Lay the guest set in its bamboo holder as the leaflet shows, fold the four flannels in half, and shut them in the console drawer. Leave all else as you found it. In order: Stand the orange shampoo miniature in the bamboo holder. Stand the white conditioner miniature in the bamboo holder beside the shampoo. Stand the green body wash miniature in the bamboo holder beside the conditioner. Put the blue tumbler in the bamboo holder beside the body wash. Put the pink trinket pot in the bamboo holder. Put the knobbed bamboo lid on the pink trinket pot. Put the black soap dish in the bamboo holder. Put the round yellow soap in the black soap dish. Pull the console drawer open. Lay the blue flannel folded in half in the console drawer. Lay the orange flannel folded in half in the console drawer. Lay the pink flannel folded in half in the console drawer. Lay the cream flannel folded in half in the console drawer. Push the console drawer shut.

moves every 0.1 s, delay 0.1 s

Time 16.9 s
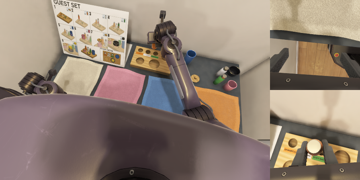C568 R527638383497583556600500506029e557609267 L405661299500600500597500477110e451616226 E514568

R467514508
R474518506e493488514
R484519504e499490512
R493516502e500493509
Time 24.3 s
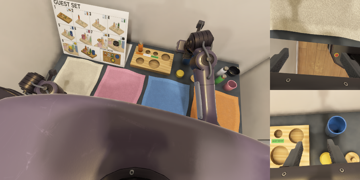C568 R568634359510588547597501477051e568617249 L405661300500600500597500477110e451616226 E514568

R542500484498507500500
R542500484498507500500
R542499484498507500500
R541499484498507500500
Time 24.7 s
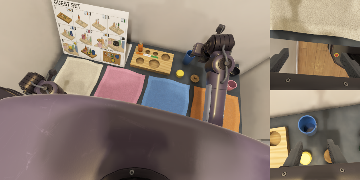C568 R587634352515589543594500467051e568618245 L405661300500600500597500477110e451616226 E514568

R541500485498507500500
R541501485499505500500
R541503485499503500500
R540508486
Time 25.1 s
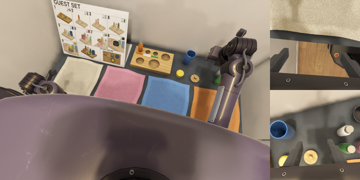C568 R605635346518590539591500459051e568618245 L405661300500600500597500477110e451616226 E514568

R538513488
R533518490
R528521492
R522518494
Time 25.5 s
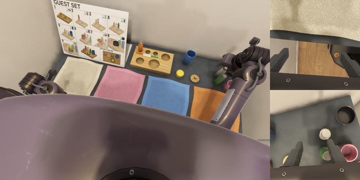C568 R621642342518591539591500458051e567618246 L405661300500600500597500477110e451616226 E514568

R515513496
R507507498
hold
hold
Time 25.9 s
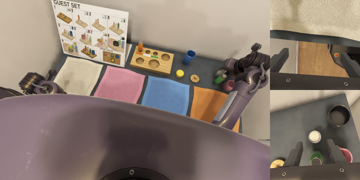C568 R627647340518590539591500458051e567618246 L405661300500600500597500477110e451616226 E514568

hold
R500499499
R500500499
R502506502
R503513505
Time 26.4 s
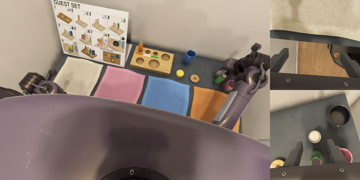C568 R627648341518590539591500458051e568618246 L405661300500600500597500477110e451616226 E514568

R504516507
R504516507501501500500
R503516507
R502515506
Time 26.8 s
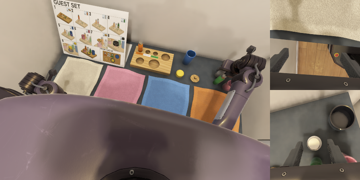C568 R628655344518590539591500458051e570617247 L405661300500600500597500477110e451616226 E514568

R502508503
hold
R500499499
hold
hold
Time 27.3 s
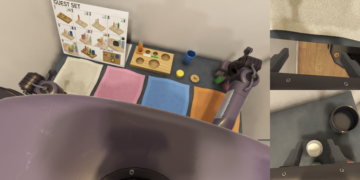C568 R629658346518590539591500457051e571617248 L405661300500600500597500477110e451616226 E514568

hold
hold
R499500499
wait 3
R500499500500500500495
hold
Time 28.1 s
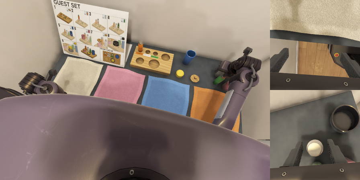C568 R629659346518590539591500457051e571617248 L405661300500600500597500477110e451616226 E514568

hold
hold
hold
R499499499501500500495
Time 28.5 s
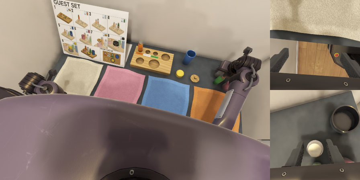C568 R629659346518590539590500457046e571617248 L405661300500600500597500477110e451616226 E514568

hold
R500499499500500500495
R500499499
R500499499500500500495
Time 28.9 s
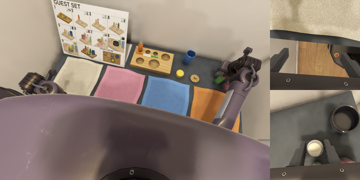C568 R629659346518590539590500457036e571617248 L405661300500600500597500477110e451616226 E514568

hold
R499499499500500500495
hold
hold
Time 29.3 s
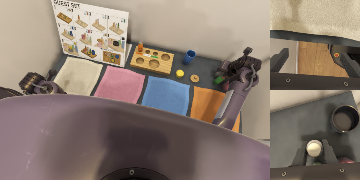C568 R629659346518590539590500457029e571617248 L405661300500600500597500477110e451616226 E514568

hold
R500499499500500500495
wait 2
R500491499
R500481499
R499472499
R497466500
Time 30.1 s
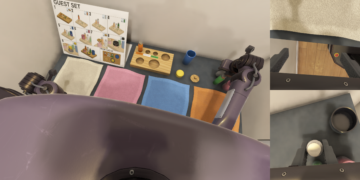C568 R629655346518590539590500457029e571617248 L405661299500600500597500477110e451616226 E514568

R491462503
R484462507500499500500
R475470511500496500500
R468478514500494500500
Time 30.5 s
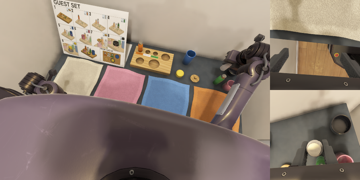C568 R625639347518590539591500458029e570616252 L405661300500600500597500477110e451616226 E514568

R463485514500493500500
R461491513500493500500
R459494514500493500500
R459497513500492500500
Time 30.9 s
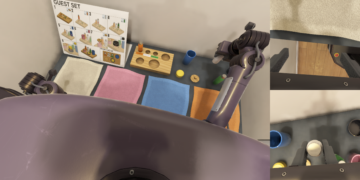C568 R609632353514590541594500467029e568615254 L405661299500600500597500477110e451616226 E514568

R459499513500492500500
R459500512500493501500
R459500512501493501500
R459499513501493500500
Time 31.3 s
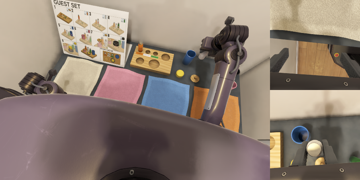C568 R591632359510590542598500478029e565615255 L405661299500600500597500477110e451616226 E514568

R460500513500493500500
R460500513500493500500
R460501513500493500500
R460503513500493501500
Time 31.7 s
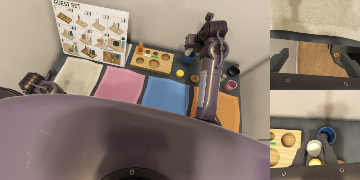C568 R572632366505590543599500489029e563614258 L405661299500600500597500477110e451616226 E514568

R460504514500493501500
R460504514500493500500
R461504514501494500500
R461505513501495500500
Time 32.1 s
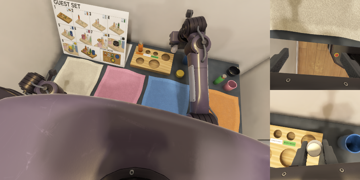C568 R554634372500590543600500500029e560612263 L405661299500600500597500477110e451616226 E514568

R461505513
R462506514
R463507514
R464510513
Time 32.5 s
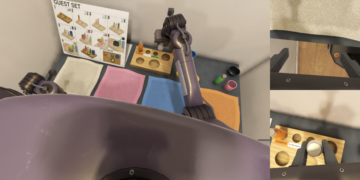C568 R537637379499590543600499504029e557608269 L405661299500600500597500477110e451616226 E514568

R471517509
R480523506
R490523503
R496518501
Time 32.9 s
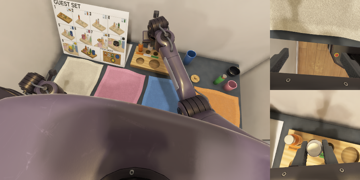C568 R523645383499590543600499504029e553604274 L405661299500600500597500477110e451616226 E514568

R499510499
hold
hold
hold
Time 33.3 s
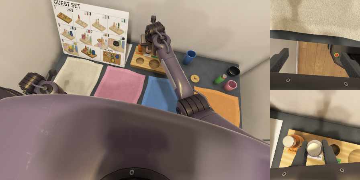C568 R522650384498590543600500504029e552604274 L405661299500600500597500477110e451616226 E514568

hold
hold
R502499498
hold
hold
R501498499
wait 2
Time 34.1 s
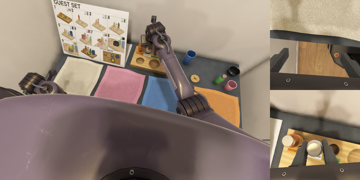C568 R522650384498590543600500504029e552604274 L405661299500600500597500477110e451616226 E514568

R501500499
R501501499
R500501500500500501500
R500502500
R500502499
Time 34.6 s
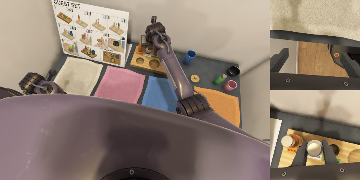C568 R522651384498590543600500504029e552604274 L405661299500600500597500477110e451616226 E514568

R501502499
R501503498
R501503499
R501503499
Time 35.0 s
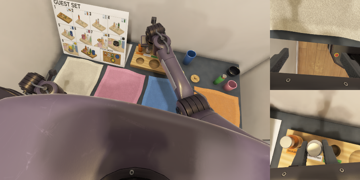C568 R522652384498590543600501504029e552604274 L405661299500600500597500477110e451616226 E514568

R500502499
R500503499
R501503499
R501502499
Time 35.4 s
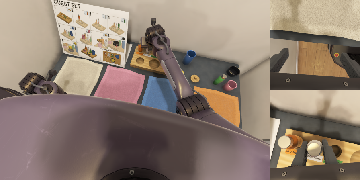C568 R522654384498590543600500504029e552604274 L405661299500600500597500477110e451616226 E514568

R501503499
R501503499
R501503499
R501503499
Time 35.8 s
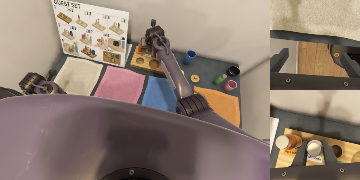C568 R522655384498590543600501504029e552604274 L405661299500600500597500477110e451616226 E514568

R501499499
hold
hold
hold
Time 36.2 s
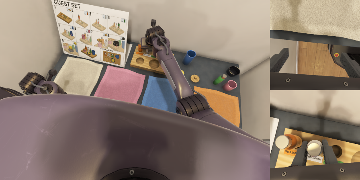C568 R522655384498590543600501504029e552604274 L405661299500600500597500477110e451616226 E514568

hold
hold
R500499499500500500510
R500499499500500500507
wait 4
